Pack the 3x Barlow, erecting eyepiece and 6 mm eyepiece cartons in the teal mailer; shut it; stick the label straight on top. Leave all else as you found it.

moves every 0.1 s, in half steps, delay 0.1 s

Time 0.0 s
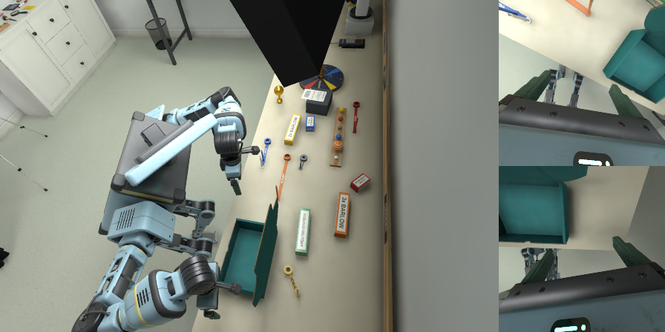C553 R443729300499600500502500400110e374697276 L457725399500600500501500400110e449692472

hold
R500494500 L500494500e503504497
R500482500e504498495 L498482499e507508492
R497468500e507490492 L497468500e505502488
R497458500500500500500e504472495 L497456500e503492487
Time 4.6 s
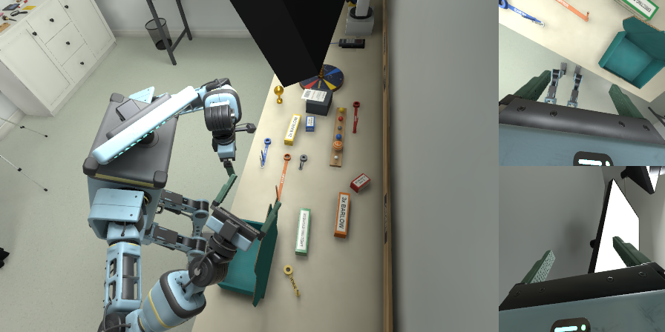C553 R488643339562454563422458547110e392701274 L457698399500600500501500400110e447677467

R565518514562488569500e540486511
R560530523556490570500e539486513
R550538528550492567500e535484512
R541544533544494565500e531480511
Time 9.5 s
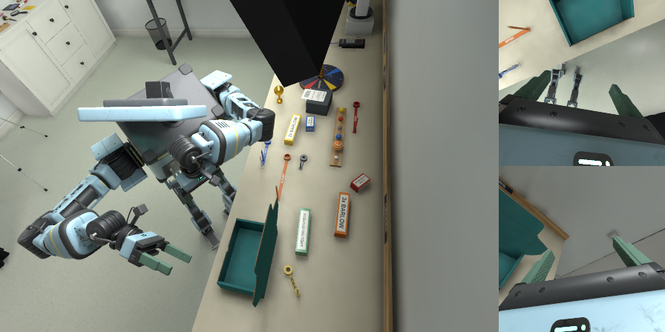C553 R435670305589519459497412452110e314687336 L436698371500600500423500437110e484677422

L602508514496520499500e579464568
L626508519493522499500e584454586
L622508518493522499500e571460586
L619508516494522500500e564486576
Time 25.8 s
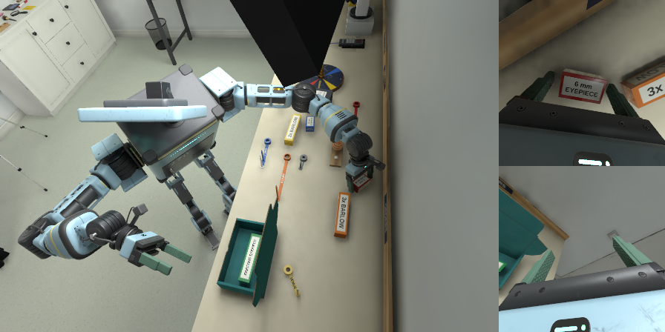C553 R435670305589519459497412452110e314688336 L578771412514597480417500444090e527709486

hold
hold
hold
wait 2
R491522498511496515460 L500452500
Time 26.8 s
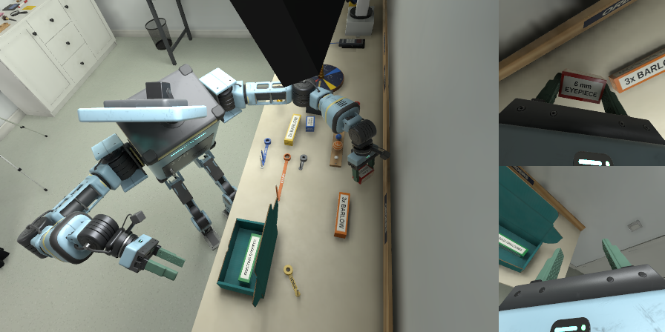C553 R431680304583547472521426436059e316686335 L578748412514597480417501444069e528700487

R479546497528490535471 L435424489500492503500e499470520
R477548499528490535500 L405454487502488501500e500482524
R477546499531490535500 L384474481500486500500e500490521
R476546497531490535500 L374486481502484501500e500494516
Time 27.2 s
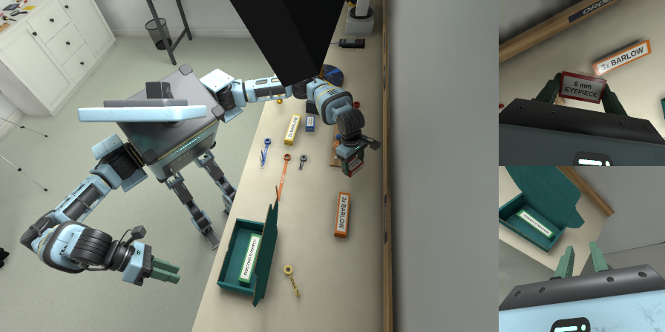C553 R426690304569572492543450425030e322683333 L559736409515597482422501437069e528695492

R474542499528490535500 L374484481500484503500e499490504
R474546499528490535500 L373488482500484503500e501490487
R476540500528490535500 L372484479500484503500
R474544499528490535500 L371490478502486501500
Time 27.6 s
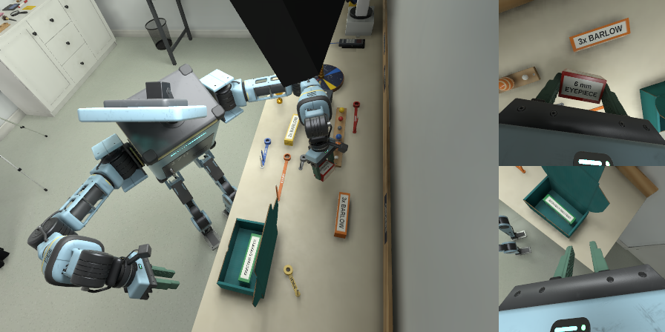C553 R420700304548587514558480421030e332682331 L531733405517597484431500428069e527693490

R479534497523490531500e545490497 L372484474502486501500
R486524498514494520500 L373488472500484503500
R493510499506498508500 L376490466500484503500
R496504499503500503500 L382498453500486500500e478484404
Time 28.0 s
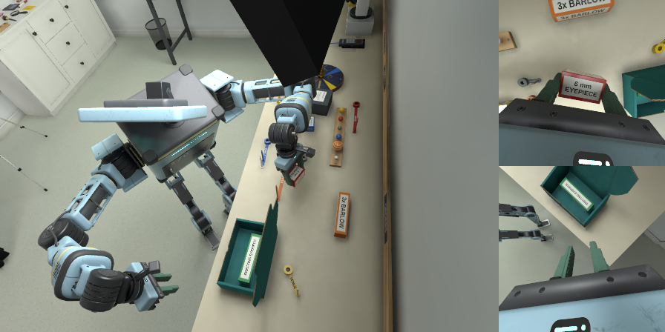C553 R417705303533591527564499423030e339681331 L504730399518597486439500421069e526690476

L390502434500486500500e468482393
L401510419500484500500e456486385
L413514408500482500500e445492383
L421516402500484500500e437498390
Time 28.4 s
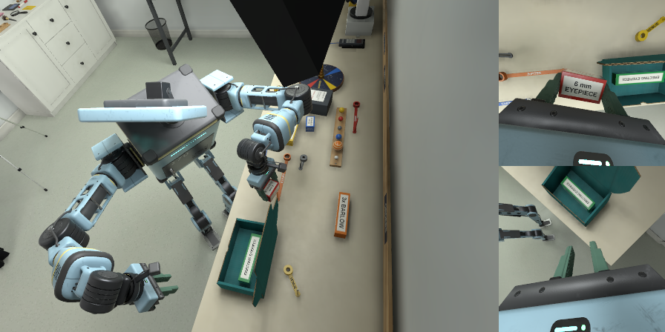C553 R417705303533591527564500423030e339681331 L480732380520597490451501413069e516687451

L425518398497486500500
L429522396497484500500
L429522396498484499500
L429518393498486499500e394504411
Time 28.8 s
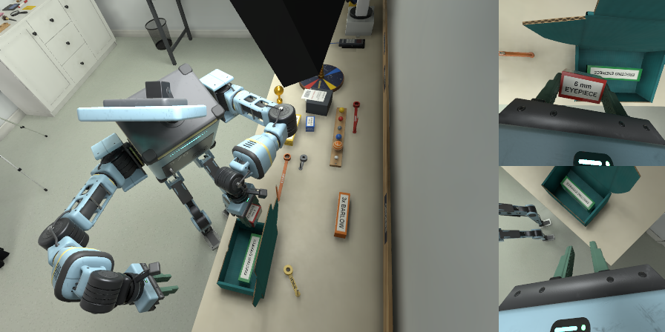C553 R417705303533591527564500423030e339681331 L464737358522597492461501408069e498688428

L429518396497486500500
L437516405497486500500
L459512438498492499500
L487506475
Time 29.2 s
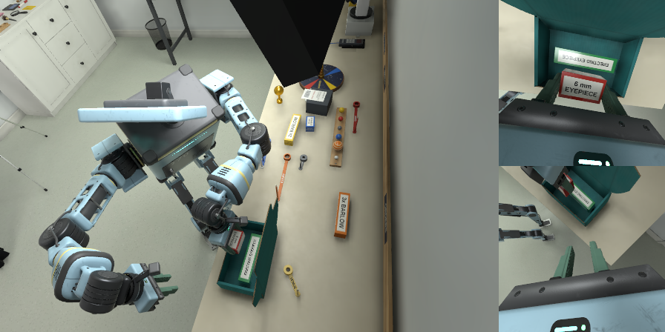C553 R416705303533591527564500423030e339681331 L452740341523597494469501405069e474690414

L504500495497500500500
hold
hold
hold
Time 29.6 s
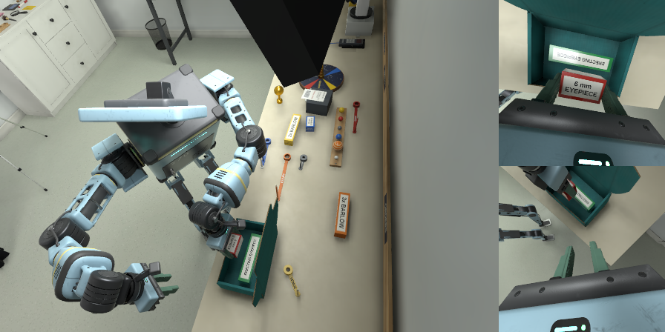C553 R417705303533591527564500423030e339681331 L452740341523597492469500405069e475690414

hold
L501538520500498500500
L503576537500494500500
L503592542500492500500e539540513
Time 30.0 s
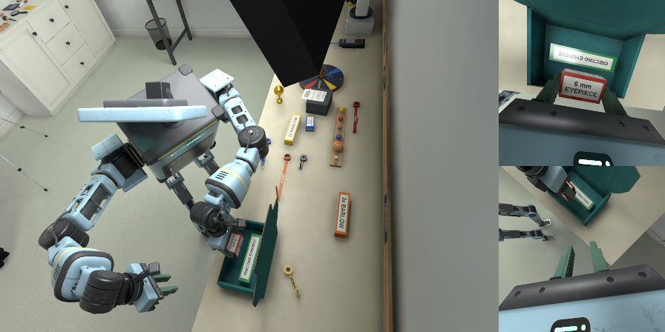C553 R416705303533591527564500423030e339681331 L452748345523597493471500404069e479695416

L503584539501494498500
L500572524
L502558507500498500500
L510544498
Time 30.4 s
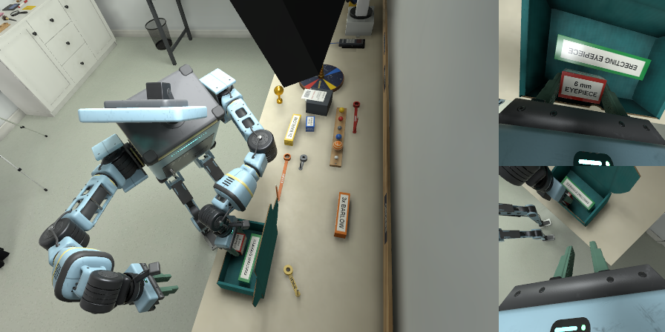C553 R416705303533591527564500423030e339681331 L453764350524597494474500403069e483703417

L521532494
L533518492
L540506490
L545500488
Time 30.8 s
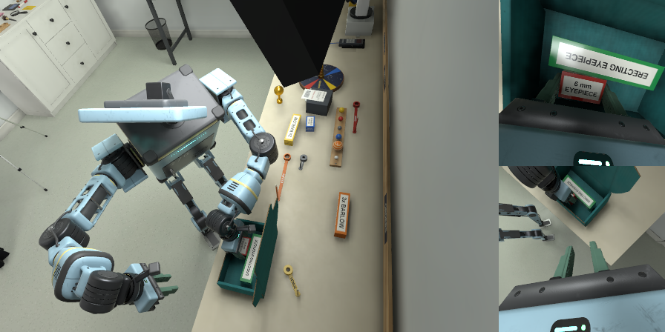C553 R417705303533591527564500423030e339681331 L459769349524597494474500403069e485705418

L543500487
L535506490e508498507
L527510494500500500510e505498504
L515508497500500500508
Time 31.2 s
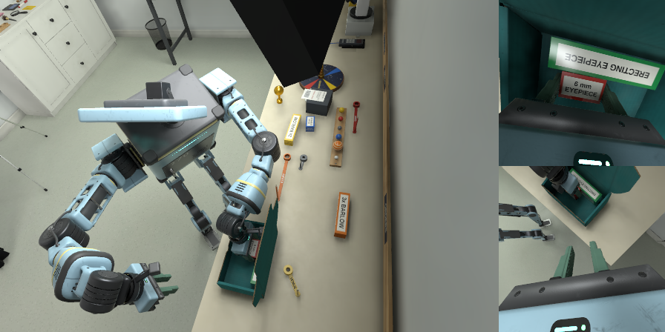C553 R417705303533591527564500423030e339681331 L467770347524597494474500403074e486705419

hold
hold
hold
hold
L498454499
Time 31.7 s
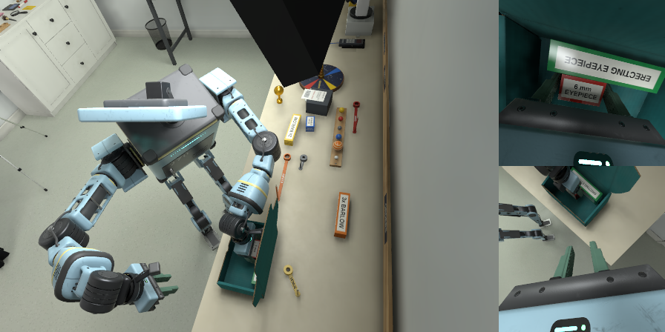C553 R417705303533591527564500423030e339681331 L468769347524597494474501403077e487706419

L498408499
L500390503
L504398514500502500493e515444513
L517422544502518501500e549452538
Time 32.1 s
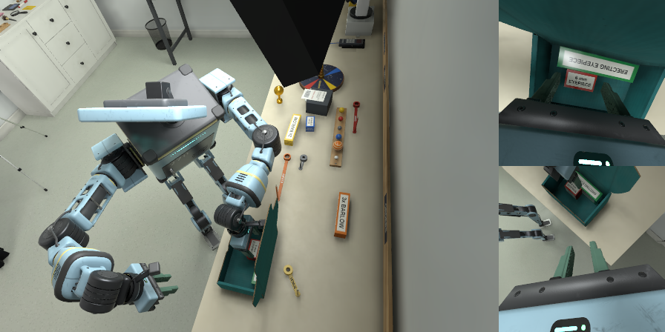C553 R416705303533591527564500423030e339681331 L468749348524597493473500404074e489695421

L532448579502534504500e586466569
L540466601502542504500
L542472608502544504500
L544480607503546505500
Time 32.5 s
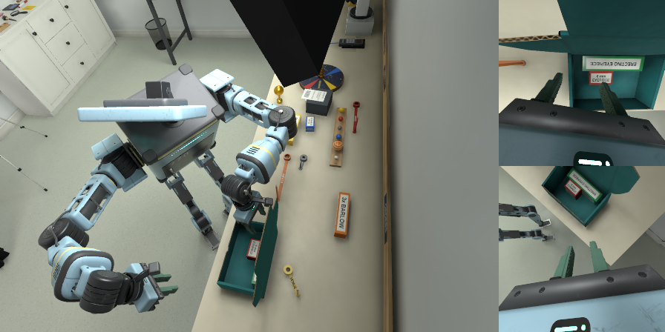C553 R417705303533591527564500423030e339681331 L476740367519597488447499415070e508690438

L550480604503548505500e574496610
L563486595503552503500e563502616
L580490582500554503500e554510618
L597496555499550502500e540518606
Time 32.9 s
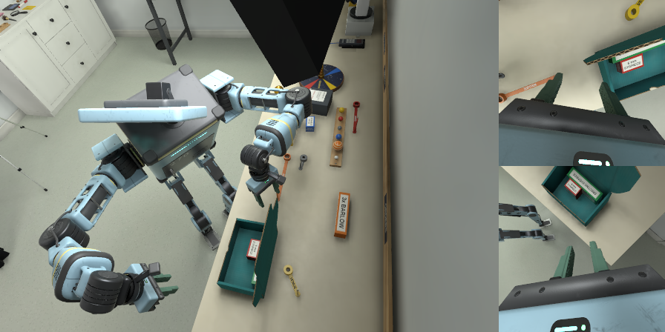C553 R416704303533591527564500423030e339681331 L489735387511598482419498442070e522690463

L610506532499548502500e526518586
L615510505499546502500e515520558
L617514487497544500500e508522531
L614520475494544498500e503522508
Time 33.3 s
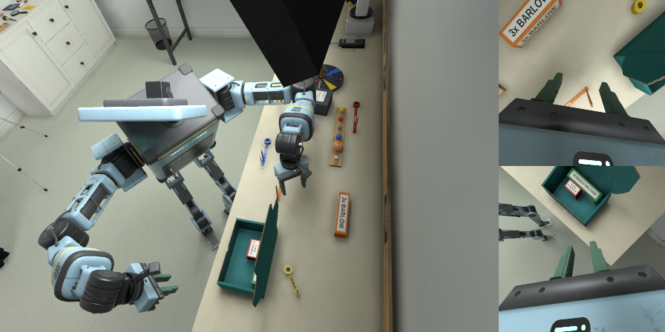C553 R416705303533591527564500423030e339681331 L517738389501597478403496477070e526695477

L612518462493546496500e498512487
L610522455493546496500
L604520450491546495500
L592522452491540495500
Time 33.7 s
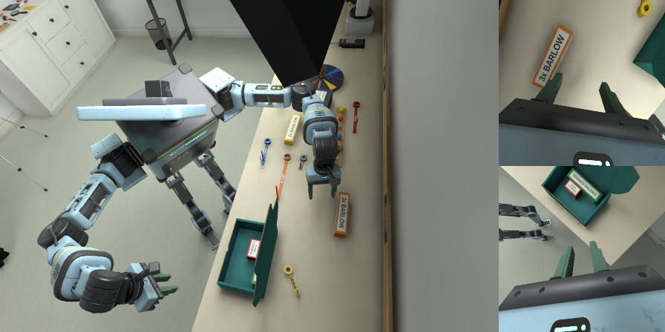C553 R417705303533591527564500423030e339680331 L540742380495596472401497511070e525698471

L581516456494534495500
L561512466495526496500
L534508479497516497500
L515504489497508497500
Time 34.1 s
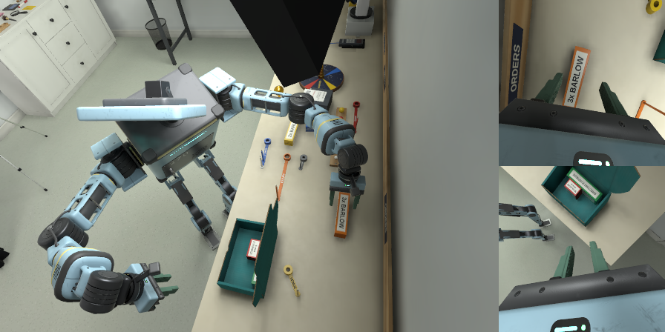C553 R417705303533591527564500423030e339680331 L552745374491595471404499527070e521700459

hold
hold
hold
hold
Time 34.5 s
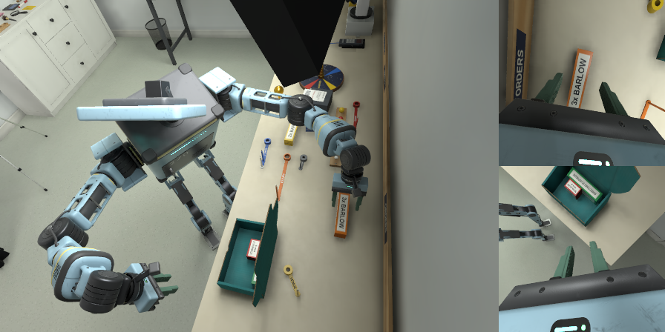C553 R416705303533591527564500423030e339680331 L552745373492595470404500528070e521700458

L498540496
L498580490
L499596492
L501588496e497538495
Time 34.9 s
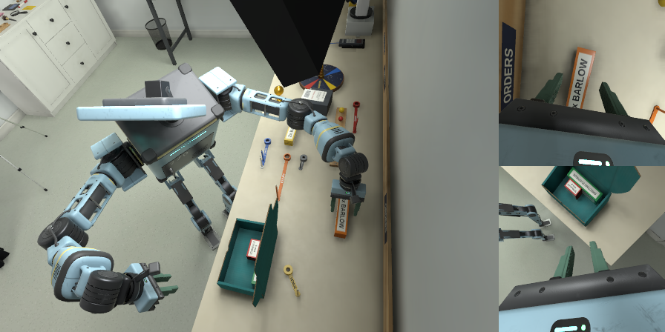C553 R417705303533591527564500423030e339680331 L551758372492595470404500527070e520707457

L498574499e498528496
L498554499
L500526500
hold
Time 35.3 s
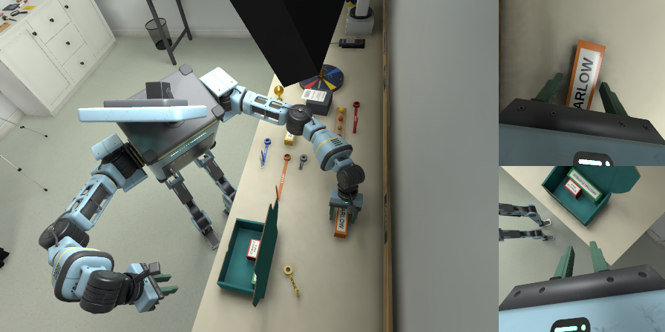C553 R417705303533591527564500423030e339681331 L551771372492595470404500527070e519712456

L502500501
L500500500500502500467
hold
hold
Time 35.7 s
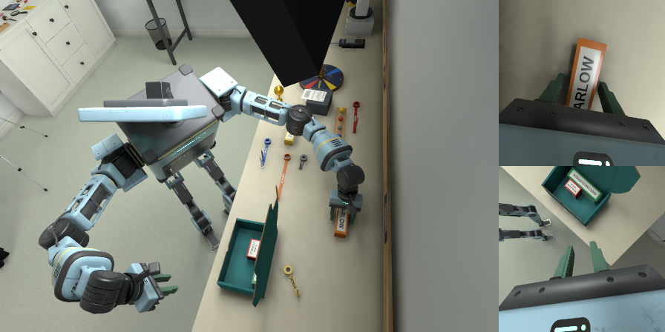C553 R417705303533591527564500423030e339681331 L551771372491595470404500528049e519712456

hold
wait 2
L500500500500498500495
hold
hold
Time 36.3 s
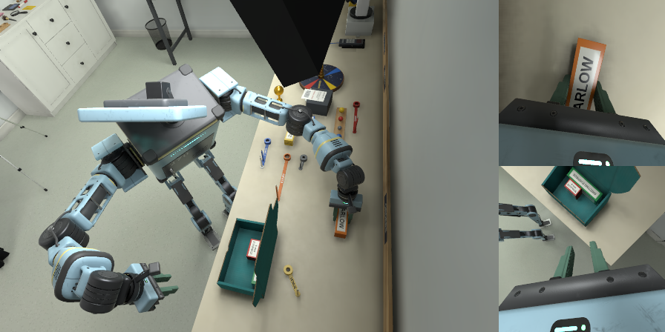C553 R417705303533591527564500423030e339681331 L551771372491595470404500528041e519712456

hold
hold
L500450500
L500400500
L498378499
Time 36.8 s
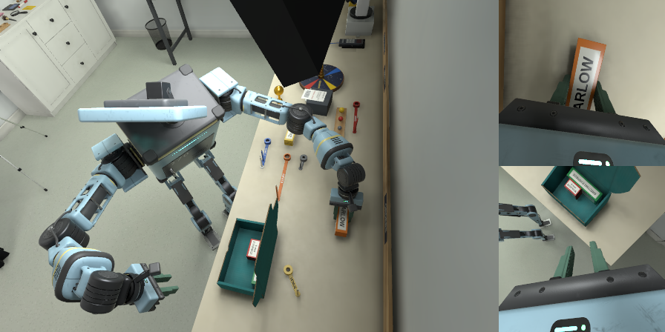C553 R417705303533591527564500423030e339681331 L552760372492595470404500527041e520707457

L493386502
L473400519e515452529
L450420536e523464562
L431446552e526478580
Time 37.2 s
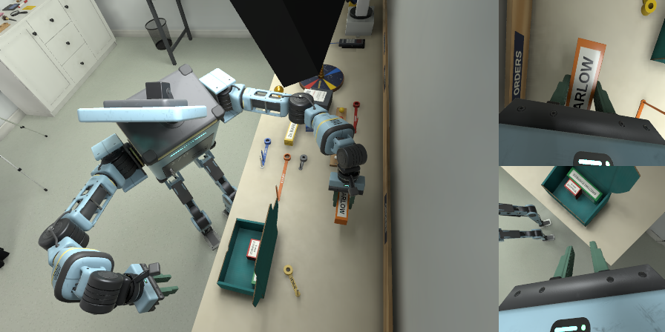C553 R417705303533591527564500423030e339681331 L544737377492595470404501527041e523698464

L420468558e523490578
L411480563e517496581
R500500500 L400478567e513494577
L392478570e508492568
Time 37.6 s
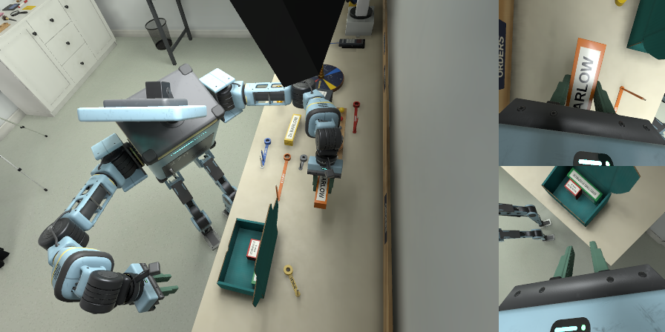C553 R417705303533591527564500423030e339681331 L527732389493595470404501527041e527695482

L385480565e504494556
L382484554e501492538
L375490540e499490513
L373496512e498488477
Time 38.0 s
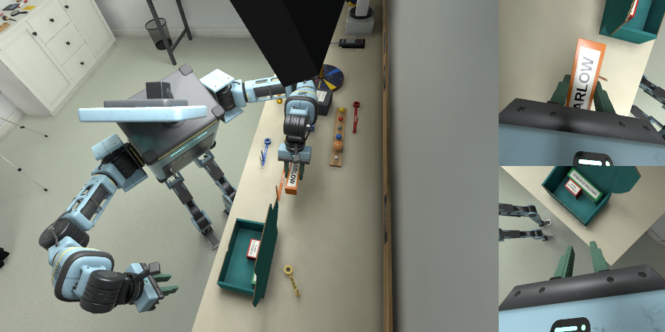C553 R417705303533591527564500423030e339681331 L502728401493595470404501527041e527693490

L376506478e494490431
L390514441502500501500e487488399
L410518411
L427520395
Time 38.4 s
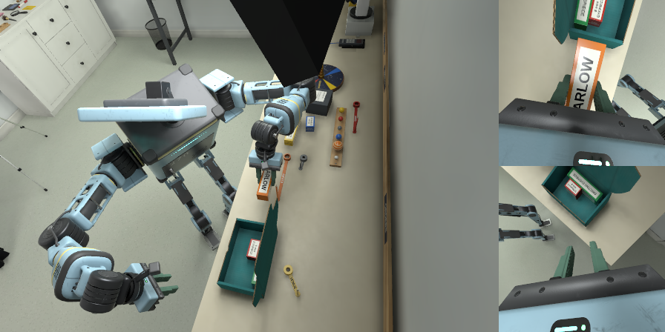C553 R416705303533591527564500423030e339681331 L478730390493595471404501527041e524691470

L438524388
L444522385e450502390
L446522382e440500395
L446520382
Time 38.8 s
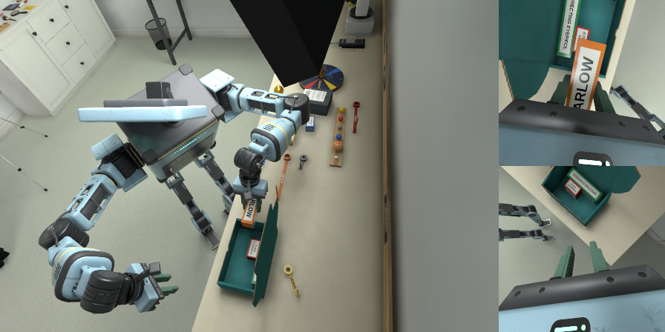C553 R417705303533591527564500423030e339681331 L465735366492595471404500527041e513692445

L446522382
L448524386498498499500
L451520391
L461516416
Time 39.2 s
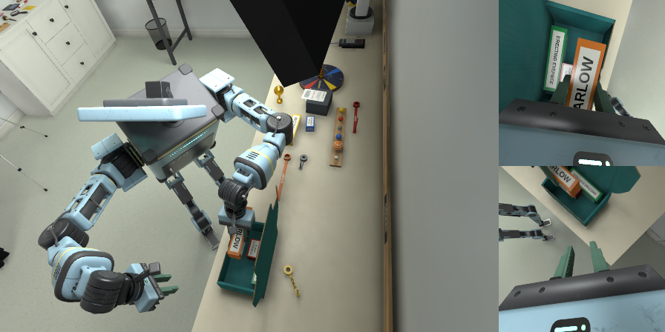C553 R416705303533591527564500423030e339681331 L452740339493595471403500526041e494694425

L480508453
L496502480499500502500
hold
hold
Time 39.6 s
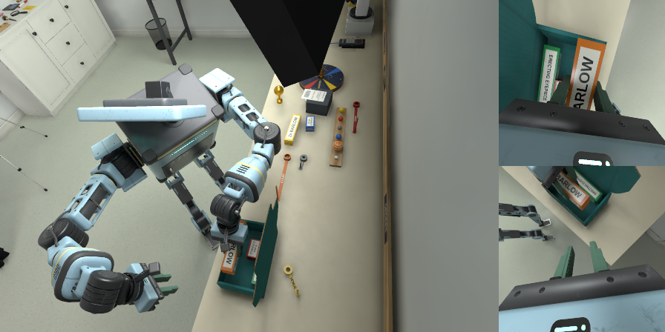C553 R417705303533591527564500423030e339681331 L451741335492595471404500526041e488696421

hold
L498534499e503510503
L498566499
L498574499
